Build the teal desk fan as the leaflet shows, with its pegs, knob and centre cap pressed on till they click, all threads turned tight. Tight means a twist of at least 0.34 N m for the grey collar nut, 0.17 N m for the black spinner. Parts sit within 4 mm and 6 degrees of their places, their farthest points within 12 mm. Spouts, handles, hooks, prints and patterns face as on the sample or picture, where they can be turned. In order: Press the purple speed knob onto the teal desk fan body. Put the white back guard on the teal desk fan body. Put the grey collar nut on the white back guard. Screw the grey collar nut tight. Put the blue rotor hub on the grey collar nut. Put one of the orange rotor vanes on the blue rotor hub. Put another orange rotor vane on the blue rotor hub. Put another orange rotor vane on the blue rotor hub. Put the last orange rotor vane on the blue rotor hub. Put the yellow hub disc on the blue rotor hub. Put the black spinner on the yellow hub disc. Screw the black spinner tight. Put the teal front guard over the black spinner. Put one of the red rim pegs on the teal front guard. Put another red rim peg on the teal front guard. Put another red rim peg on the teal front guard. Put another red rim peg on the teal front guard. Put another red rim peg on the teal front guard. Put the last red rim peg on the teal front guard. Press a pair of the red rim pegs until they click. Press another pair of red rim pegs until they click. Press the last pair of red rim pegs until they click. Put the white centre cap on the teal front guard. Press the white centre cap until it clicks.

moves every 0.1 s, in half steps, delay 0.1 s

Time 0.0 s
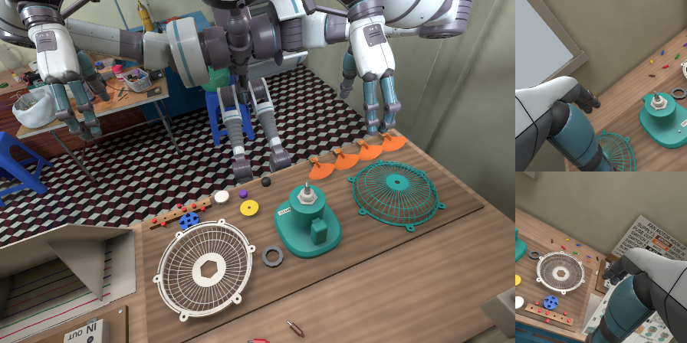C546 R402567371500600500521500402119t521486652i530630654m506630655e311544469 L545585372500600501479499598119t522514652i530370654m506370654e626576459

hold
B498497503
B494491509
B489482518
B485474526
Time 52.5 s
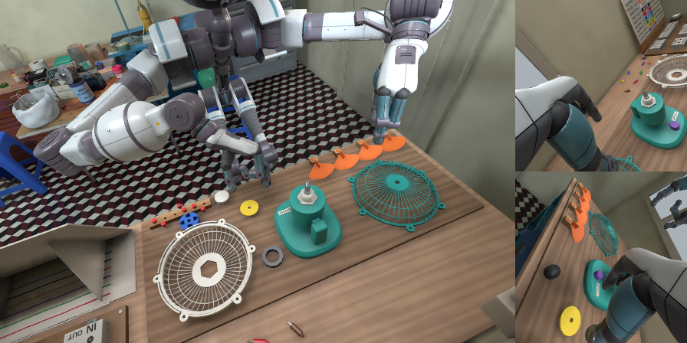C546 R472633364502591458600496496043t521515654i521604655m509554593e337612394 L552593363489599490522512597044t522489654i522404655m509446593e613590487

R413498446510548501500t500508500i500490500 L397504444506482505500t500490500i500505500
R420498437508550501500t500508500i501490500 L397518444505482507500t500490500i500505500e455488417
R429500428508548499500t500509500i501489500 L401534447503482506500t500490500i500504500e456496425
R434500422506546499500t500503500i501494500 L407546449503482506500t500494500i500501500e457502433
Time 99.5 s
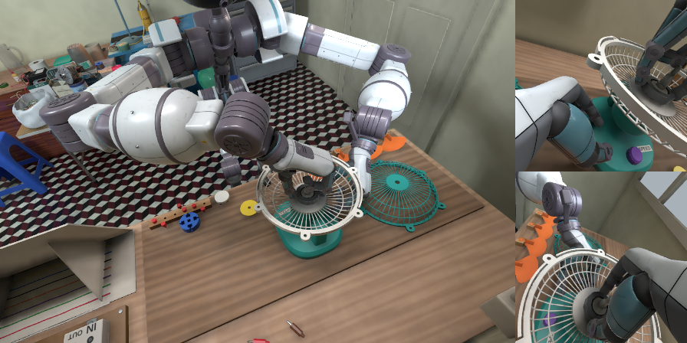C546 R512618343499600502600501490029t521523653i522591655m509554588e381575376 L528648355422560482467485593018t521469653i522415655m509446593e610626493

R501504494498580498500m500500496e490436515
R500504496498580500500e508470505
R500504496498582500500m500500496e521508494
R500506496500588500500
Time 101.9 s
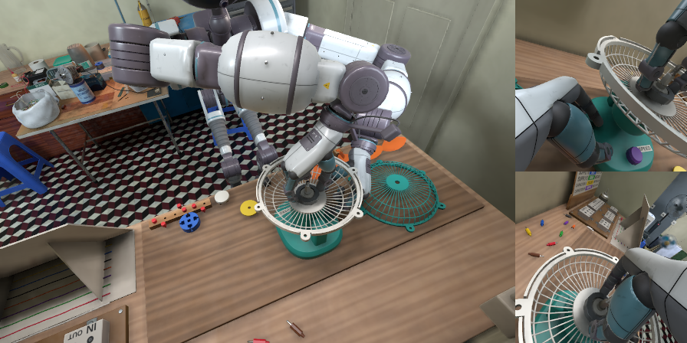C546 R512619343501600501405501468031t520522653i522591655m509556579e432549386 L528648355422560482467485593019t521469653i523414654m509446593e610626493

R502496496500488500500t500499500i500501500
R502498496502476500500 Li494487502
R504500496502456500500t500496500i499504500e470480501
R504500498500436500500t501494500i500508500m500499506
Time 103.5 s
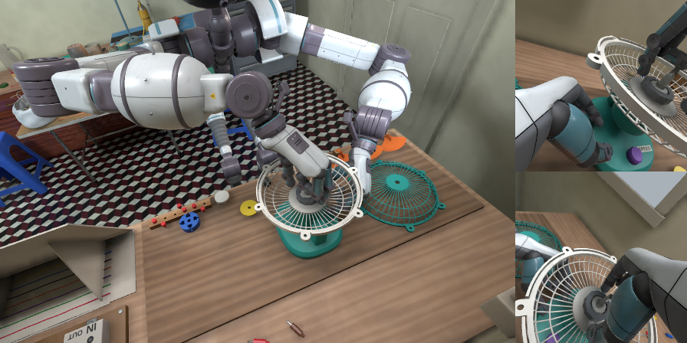C546 R511617343499600500578501437041t521516653i522599655m509554593e380556381 L528648355422560482466485593018t521469653i523415655m509446593e610626493

R503504492502424498500e494586479
R503506492502424498500e511592477
R503508492504422498500e530576479
R503506492504416500500
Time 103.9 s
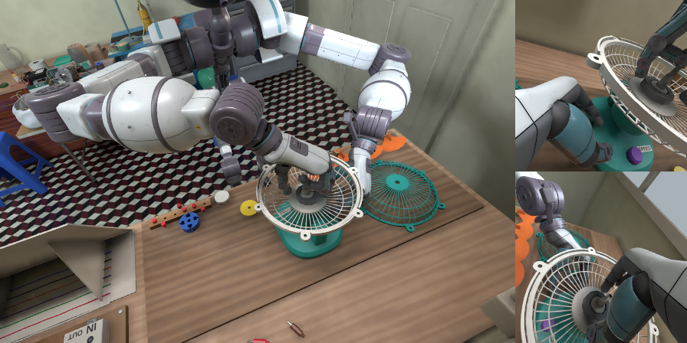C546 R511617342501600500599499485041t521516653i522599655m509554593e378570378 L528648355422560482466485593018t521469653i523415655m509446593e610626493

R505504492502412500500
R507508495502402500500e597570480
R506512497504396502500e616556487
R510514499504410502500e614532492
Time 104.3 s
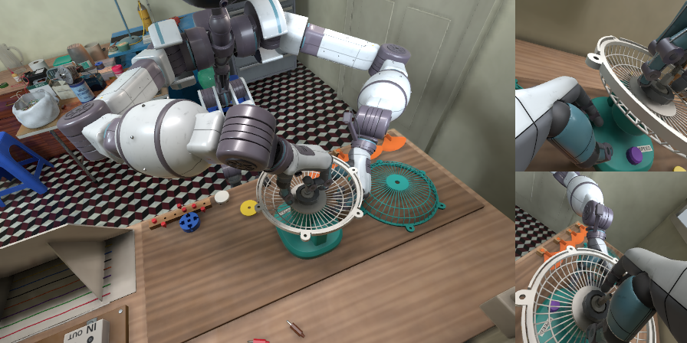C546 R511617342502600500588499547041t521516653i522600655m509554593e389583374 L528648355422560482466485593019t521469653i523414655m509446593e610626493

R512506501502434502500e587502499
R508504503502464502500
hold
hold
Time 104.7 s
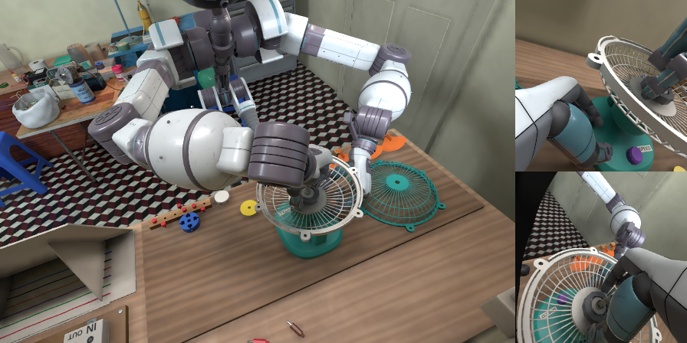C546 R512618343502600501563499577041t521516653i522600655m509554593e406587373 L528648355422560482467485593019t521469653i523414655m509446593e610626493

hold
hold
R502504498500498502500t501504501i500496500 Li494487501
R502504500t501505501i500495500
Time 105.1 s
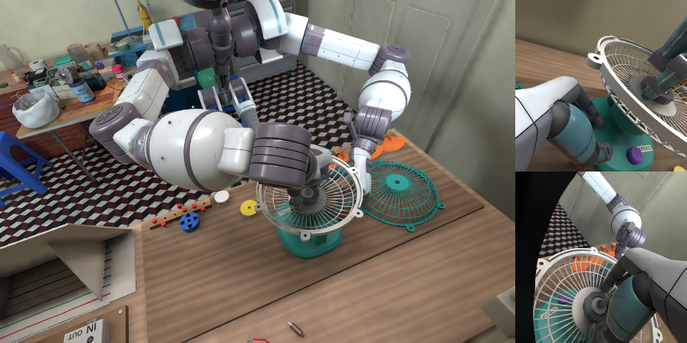C546 R512618343501600501564499577040t521516653i522599655m509554593e407587373 L528648355422560482467485593019t521469653i523414655m509446593e610626493

Rt500505500
R502502498502506502500t500504500i500495500
R500502496502522500500t500504500i500495500
R502504496500544500500t500499500i500494500
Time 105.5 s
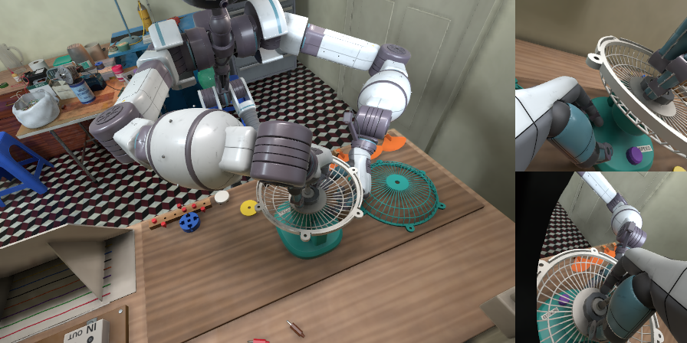C546 R512618343500600501565499576033t521521653i522593655m509554593e407586373 L528648355422560482467485593018t521469653i522415655m509446593e610626493

R501504494500572500500i500494500e417494501
R501504494500592500500t500502499i500498499
R499502494498598498500t501508499i501495499m500500498e400472509
R498504496498594498500t501512499i501490498m500499496
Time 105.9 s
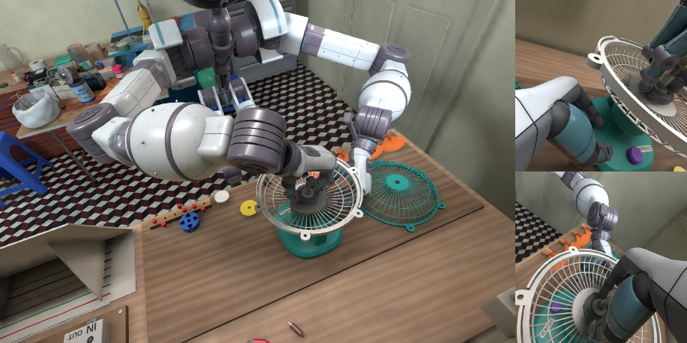C546 R513618343499600501594501535031t521521653i522590655m509554593e394585374 L528648355422560482467485593018t521469653i522414655m509446593e610626493

R501504494498588498500t501512499i501488498e432450515
R500506496500584498500i501487498m500500496
R500504496498582498500i502487498m500500496
R501506494498580498500t501511498m500500496
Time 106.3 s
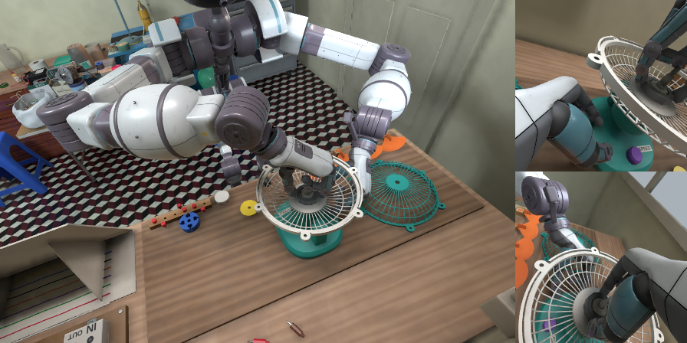C546 R512618343499600502597501476028t521524653i522590655m509554588e381576376 L528648355422560482467485593019t521469653i522414655m509446593e610626493

R501506494498580498500m500500496
R500506496498582498500
R500506496498586500500m500500496
R500506496498590502500
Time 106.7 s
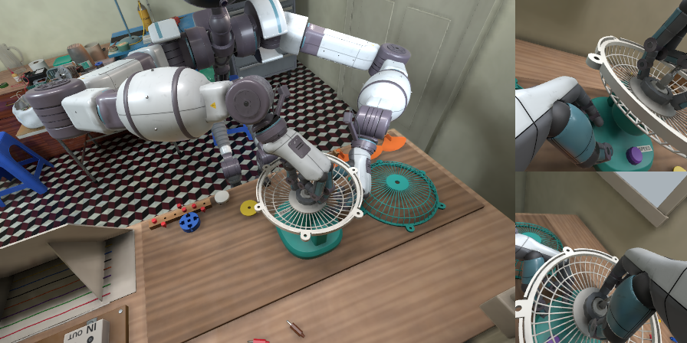C546 R512618343501600502570501428028t521524653i522590655m509554583e379568378 L528648355422560482467485593018t521469653i522415655m509446593e610626493

R500506496500598502500m500500497e570460500
R500506496500604502500m500501498
R502506496498608502500e602462503
R502506496498608504500
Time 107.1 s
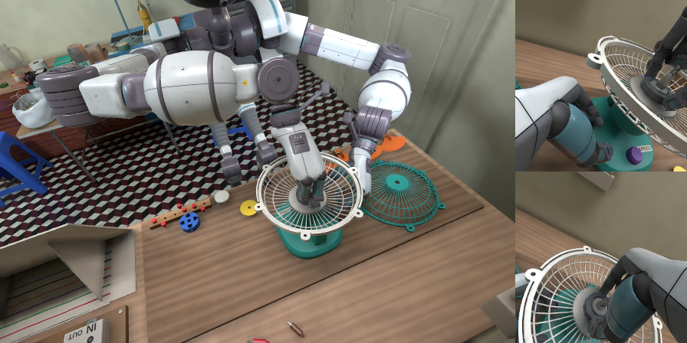C546 R512619343502600502510502400028t521524653i523590655m509554580e391561378 L528648355422560482467485593019t521469653i522414655m509446593e610626493

R502506498500608504500m500501499e618482507
R502506498502608504500e621462519
R502506498502608504500e621440533
R502504498499606506500e617448537
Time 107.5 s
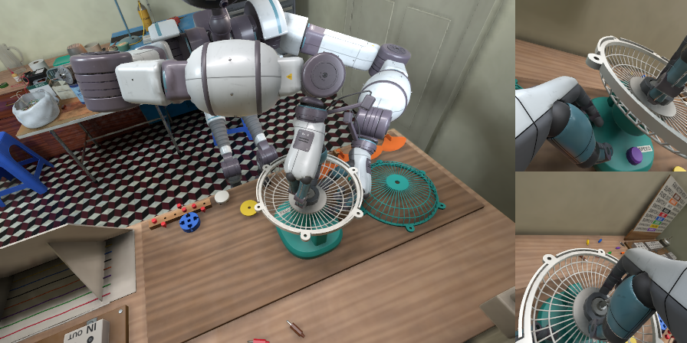C546 R512619343503600501440503420029t521523653i523590655m509556579e412556379 L528648355422560482466485593018t521469653i522415655m509446593e610626493

R502504498500590504500e592478526
R502504496502568504500e568484524 Li495488501
R502504496502538502500
hold
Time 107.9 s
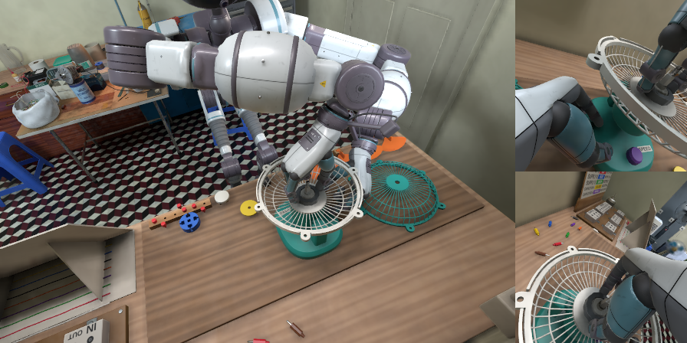C546 R512619343501600501407502464029t520523653i523589655m509556579e430549385 L528648355422560482467485593018t521469653i522415655m509446593e610626493

R502504496500504502500t503511499i501488498
hold
hold
Rt501506499i501493499
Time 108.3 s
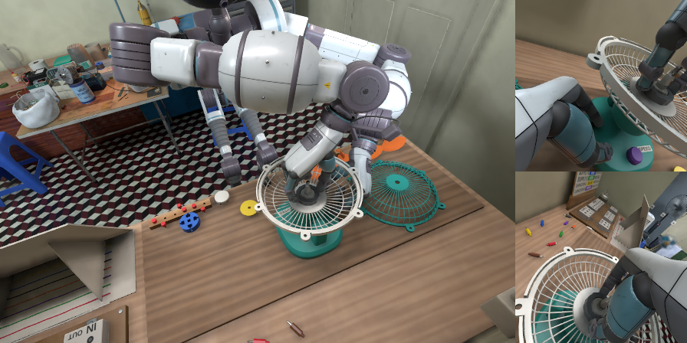C546 R512619343501600500405501468029t521523653i522590655m509556579e432549386 L528648355422560482466485593018t521469653i522415655m509446593e610626493

R502502496t499500500i500499500
Rt499499500i501500500
R502500496502498500500i500501500
R502498496502488500500t500499500e493484505
R500496496500476500500t500499500i500501500
R502496498500454500500t500495500i500504500
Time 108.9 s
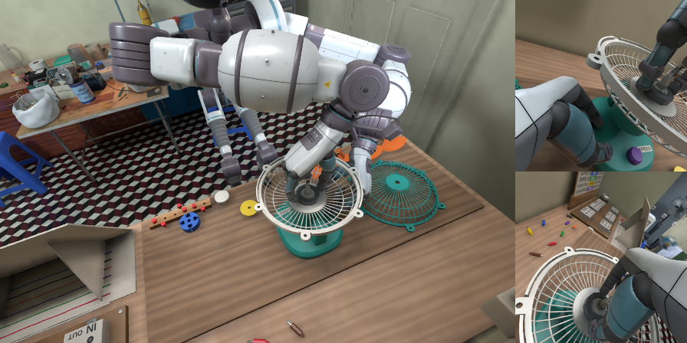C546 R512618343501600501406501465031t521522653i522592655m509556579e432548386 L528648355422560482466485593018t521469653i523415655m509446593e610626493

R504500498500434500500t500493500i499508500m500499506
R504502498500410500500t500495500m500500507e422478493
R502504500500394500500t501498500m500500507 Li494487500
R498502500502386498500m500500507e380488491
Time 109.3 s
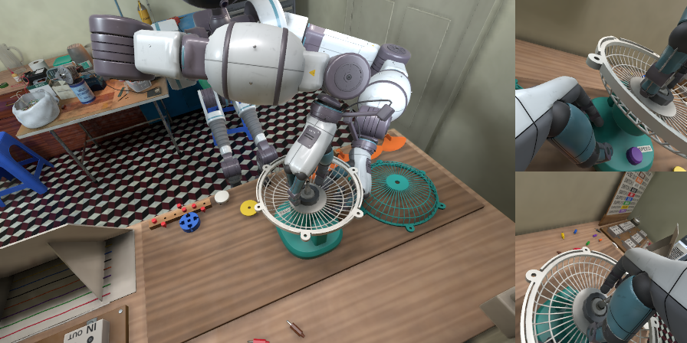C546 R512618343500600501429501429040t521516653i522598655m509555583e423544386 L528648355422560482466485593018t521469653i523415655m509446593e610626493

R496506498502384498500m500499506
R496504496500384498500m500499506e367524487
R498506496500384496500e373538488
R499504494502394496500
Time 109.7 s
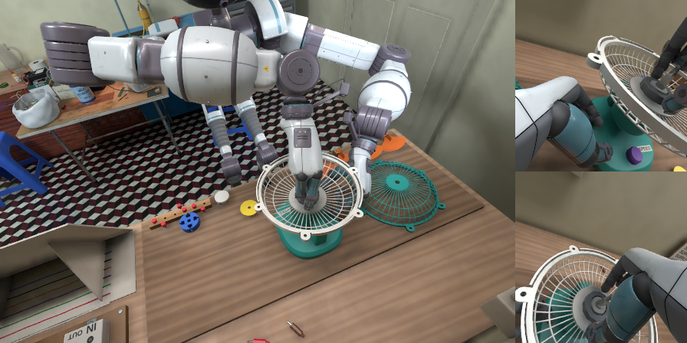C546 R512618344499600501501501400040t522516653i521600655m509554591e399544383 L528648355422560482466485593019t521469653i522414655m509446593e610626493

R499504494502404496500
R501504494502412496500e428552492
R501504492502418496500
R501504492502422498500
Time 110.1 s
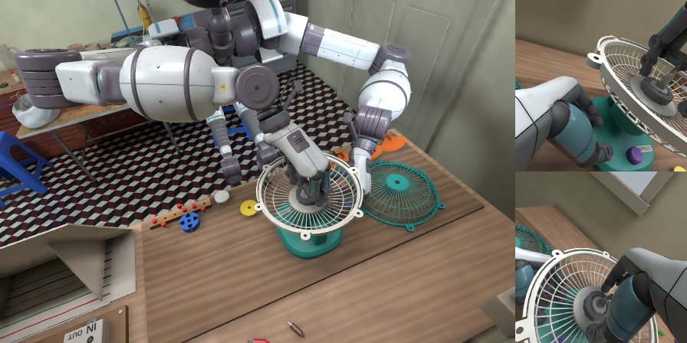C546 R511617344499600500564501423040t522516653i521600655m509554593e382553382 L528648355422560482466485593018t521469653i522414654m509446593e610626493

R501504492502424498500
R503504492504424498500e495600475
R503504492504424498500e513628471
R503508492504420498500e531614475
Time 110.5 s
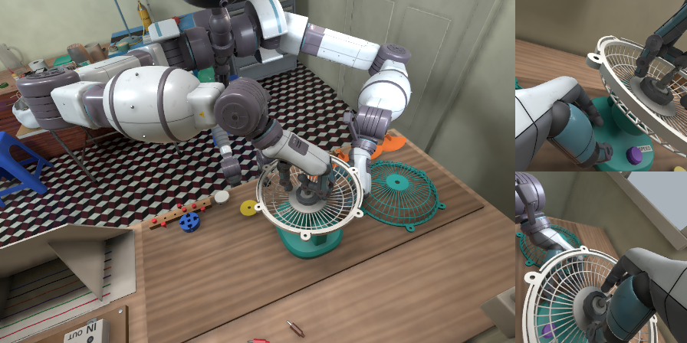C546 R511617343500600500594500466040t522516653i521600655m509554593e377566379 L528648355422560482466485593019t521469653i522414654m509446593e610626493

R503508492504416500500e550582481
R505504492502412500500e568550485
R507508495502404502500e594538486 Li494488502
R507508493502396502500e612522492
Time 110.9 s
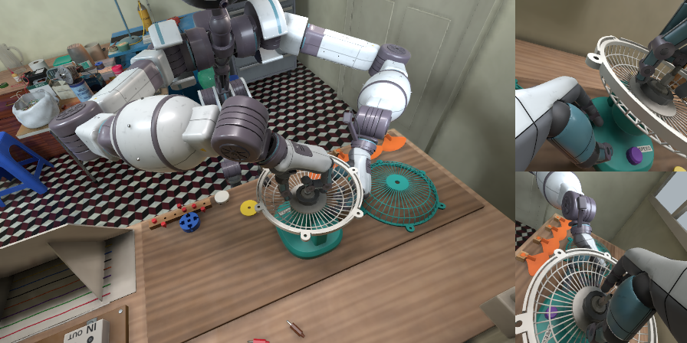C546 R511617342501600500597499523040t522516653i521600655m509554593e386584374 L528648355422560482466485593019t521469653i522414654m509446593e610626493

R508510499504402502500e615512497
R510510503504420502500e605504499
R510508503504450502500e572500502
R506506501502476502500
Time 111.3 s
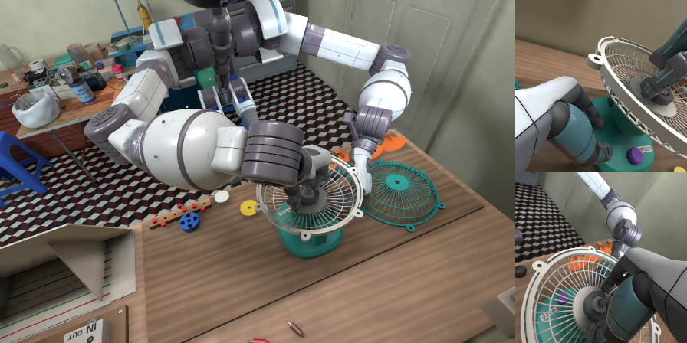C546 R512618342502600500564499576040t522516653i521600655m509554593e406587373 L528648355422560482466485593018t521469653i522416656m509446593e610626493

Li495487500
hold
hold
R502504496502500502500t500502500i500498500
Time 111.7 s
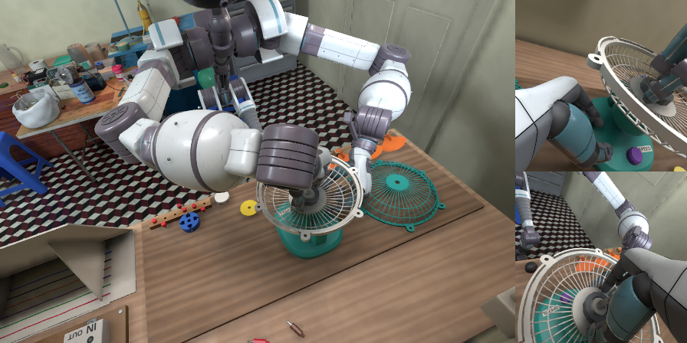C546 R512618343501600501556499583040t522516653i521600655m509554593e410587374 L528648355422560482466485593018t521469653i522415655m509446593e610626493

R500502496502498504500t500505500i500495500
Li494487500
R502502498500504502500t500505500i501494500
R502504498500522500500t500504500i501494500
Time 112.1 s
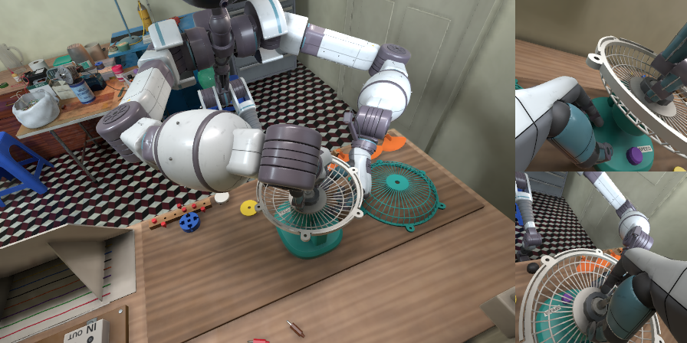C546 R512618343499600501555499583035t522520653i521596655m509554593e411587374 L528648355422560482466485593018t521469653i522415655m509446593e610626493

R502504496500542500500i501494500
R501504494500566500500t500499500i500498500e415500501
R501504494500586500500t501504500i500494499m500500499
R498504496498596498500t502509499i501491498m500500496e391482506
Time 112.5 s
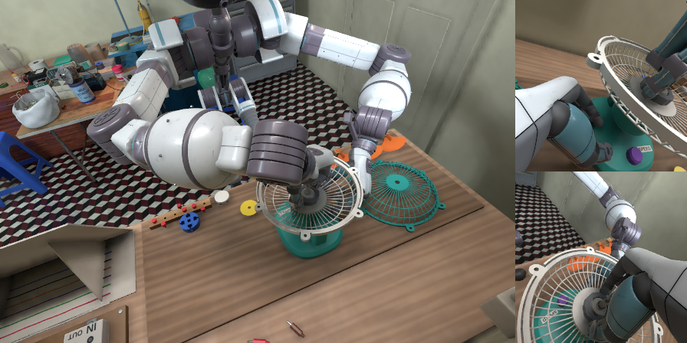C546 R513618343498600501575500566031t521521653i522592655m509554593e403587373 L528648355422560482467485593018t521469653i523415654m509446593e610626493

R498504496498598498500t501511499i501488498
R498502496498594496500i501489498m500500496e414460513
R500504496498590496500t501510499i502487498m500500496
R500504496498586498500m500500496
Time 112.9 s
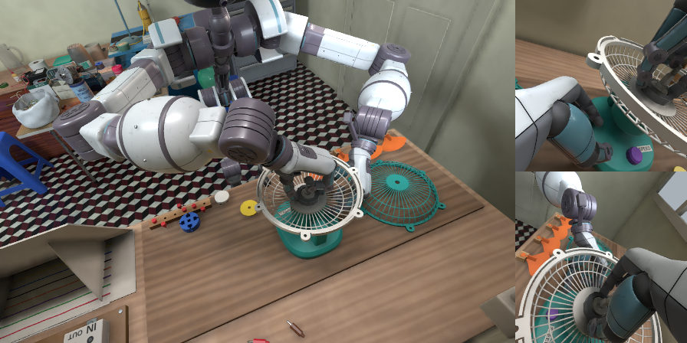C546 R512619343498600501600502507027t521524653i522590655m509554589e385582375 L528648355422560482466485593019t521469653i522414654m509446593e610626493

R500504496498584498500t501510498m500500496e472444513
R500504496498582498500i501487498m500500496
R500504496498582498500m500500496e502476502 Li494487501
R500504496498580500500e521518494
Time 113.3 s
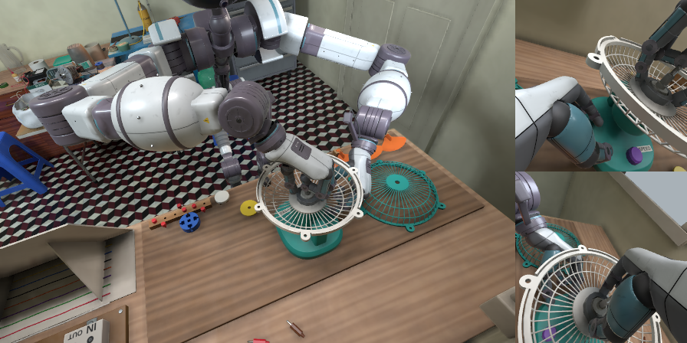C546 R512619343500600502587501451027t521524653i523589655m509554584e378571377 L528648355422560482467485593019t521469653i522414654m509446593e610626493

R500504496498572500500m500501497
R502504496498558500500
R502502496498536500500
Li494488502
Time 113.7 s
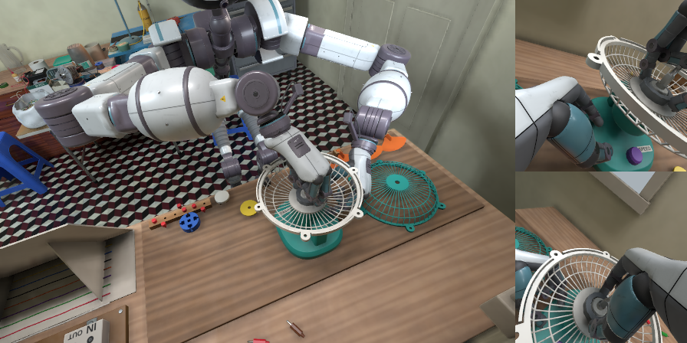C546 R512619342501600501554501416028t521524653i522589655m509555580e383572376 L528648355422560482467485593018t521469653i522415654m509446593e610626493

hold
hold
Li495487501
Li495487500
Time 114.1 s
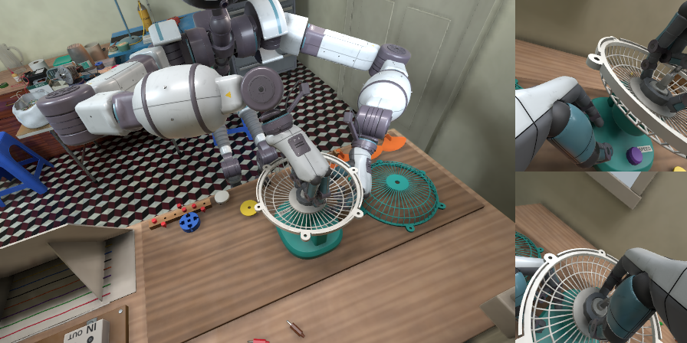C546 R512619342501600501549500413028t521523653i522589655m509555580e384572376 L528648355422560482466485593018t521469653i522415655m509446593e611626493

hold
R500502498t502511499m500501499
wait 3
R502502496500510500500t502514498i502485497
R502502496500520500500t503523495i503476494m500499501 Li494486500
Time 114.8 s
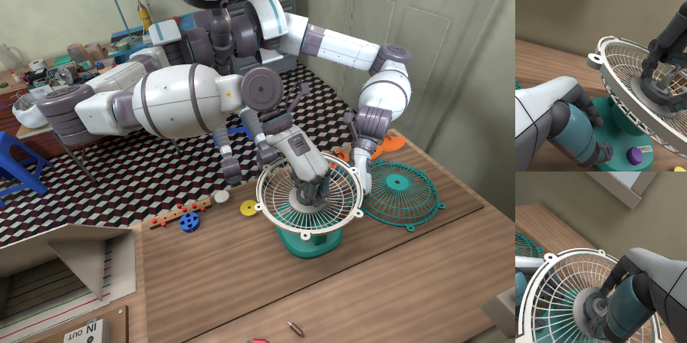C546 R512619343501600501549500413028t521524653i522589655m509556579e384572376 L528648355422560482466485593018t521469653i523415655m509446593e610626493

R502502498500532502500t503527494i504472492
R502502496500540502500t504529493i505470491
R502502496500538502500t503529493m500500499
R502502496500530500500
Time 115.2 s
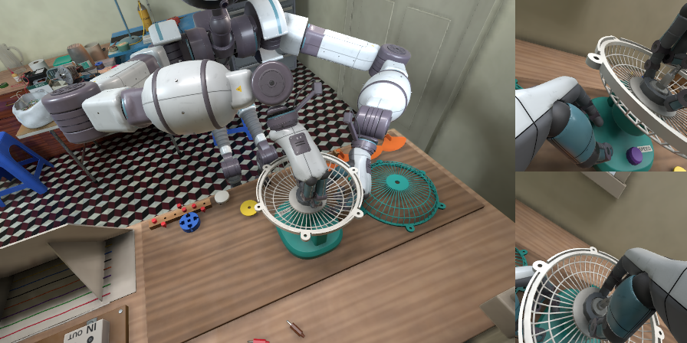C546 R512619342501600501528501404027t521524653i522588655m509555580e388571376 L528648355422560482466485593018t521469653i522415654m509446593e610626493

hold
hold
hold
R502502496500510502500e510490501
R502502496500518502500
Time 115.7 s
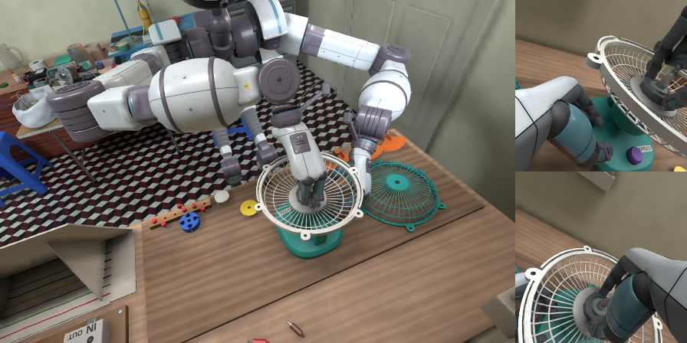C546 R512619342501600501519501402027t520524653i523588655m509555579e392570376 L528648355422560482466485593019t521469653i522414654m509446593e610626493

R502502496498530502500
R502502496498536500500
R502502496500534500500e534486502
R502502496500526500500t505530493
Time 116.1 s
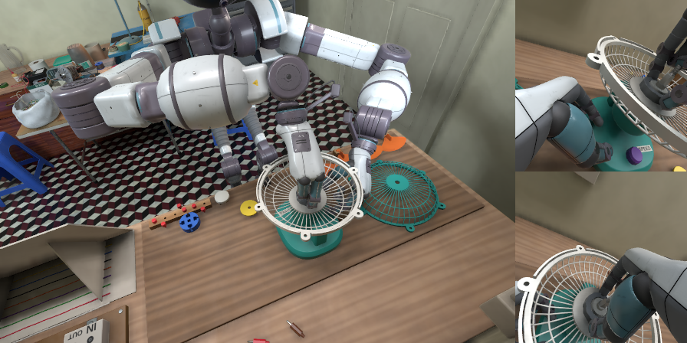C546 R512619343500600501501501400027t520524653i523588655m509555579e397568376 L528648355422560482466485593019t521469653i522414654m509446593e610626493

hold
hold
Li494487502
hold
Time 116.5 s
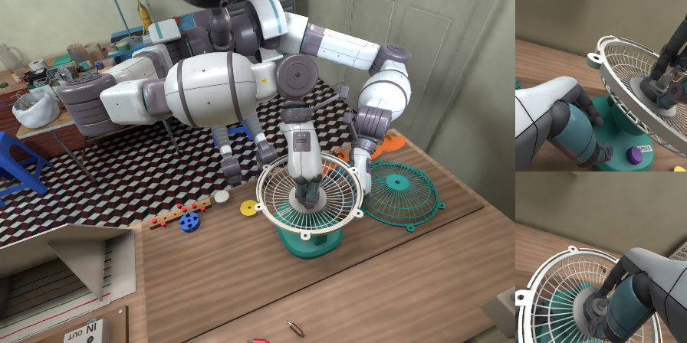C546 R512619343501600501490501401027t521524653i523588655m509555579e400567376 L528648355422560482466485593019t521469653i522414654m509446593e610626493

hold
R502502496500510502500
R502502496500520502500 Li495487500
R504502496500530500500
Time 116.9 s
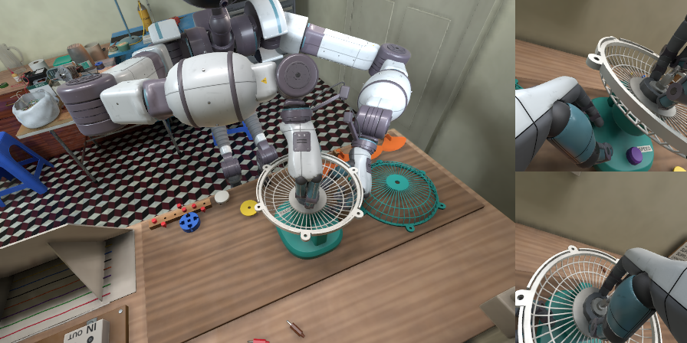C546 R512619343500600501488501401027t521524653i523588655m509555579e400567376 L528648355422560482466485593018t521469653i522415656m509446593e610626493

R502504496498536500500e538494502
R502504496498536502500e540478506
R502504496500528502500t506530493i504471492e531466509
R502502496500516502500 Li495487500
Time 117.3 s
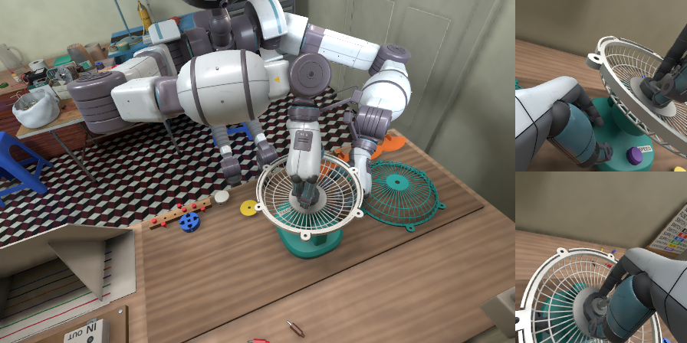C546 R512619343500600500466501406027t521524653i523588655m509555579e407565376 L528648355422560482466485593018t521469653i522415655m509446593e610626493

hold
R503504494
R503504494500500500500
hold
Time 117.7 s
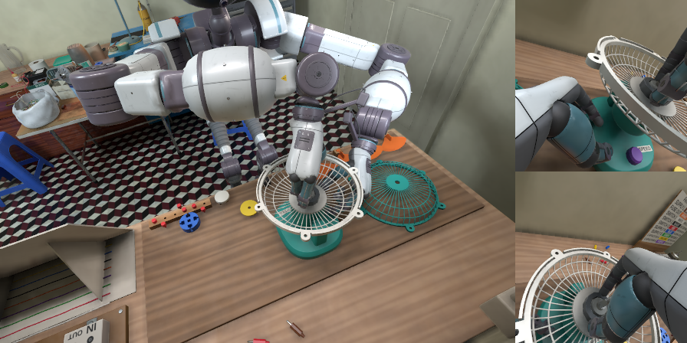C546 R512619343500600501460501408027t522524653i523588655m509555579e409562377 L528648355422560482466485593019t521469653i523414654m509446593e610626493

R503504494500506500500
R503504494500514500500e513484506
R502504496500526500500e527462513
R502504496498536502500e544444521
R503504494498540502500e546450521
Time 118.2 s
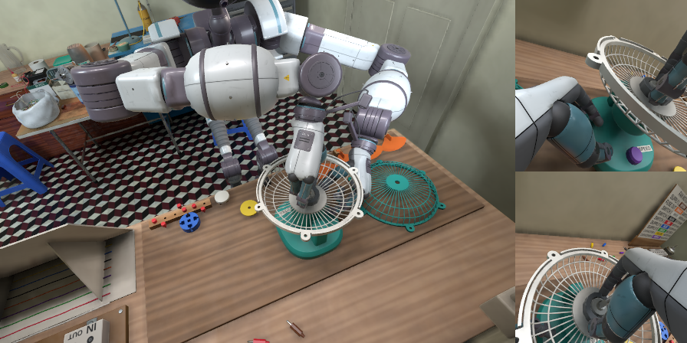C546 R512619343501600501452501412027t522524653i523588655m509555579e411559378 L528648355422560482466485593019t521469653i522414654m509446593e610626493

R503504494500534502500e540466517
R501504494500524502500e529480511
hold
Li494489502
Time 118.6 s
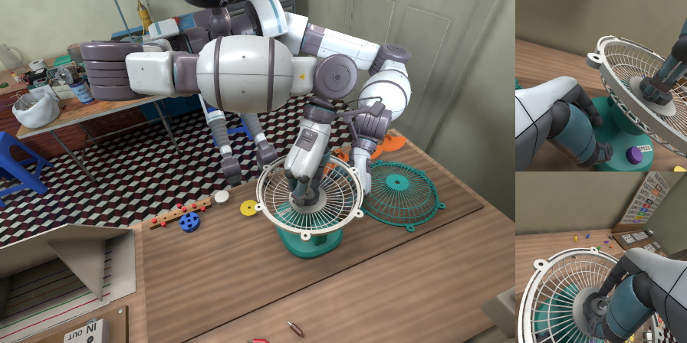C546 R512619343500600501434500425027t522524653i523588655m509555578e419552381 L528648355422560482466485593019t521469653i522414654m509446593e610626493

hold
Li495489502
R503504494500502500500
R503504494500510500500 Li495488500
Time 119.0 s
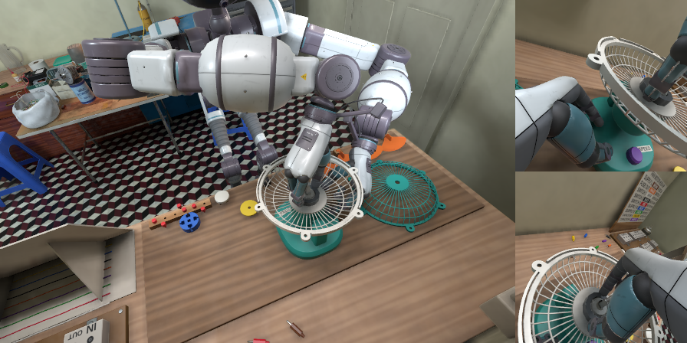C546 R512619343500600500433500426027t522524653i523588655m509555578e419552382 L528648355422560482466485593018t521469653i522415656m509446593e610626493

R501506494500518500500e520496504
R500506496500530502500e533480514
R502504496500538502500e542478517
R503504494500536502500
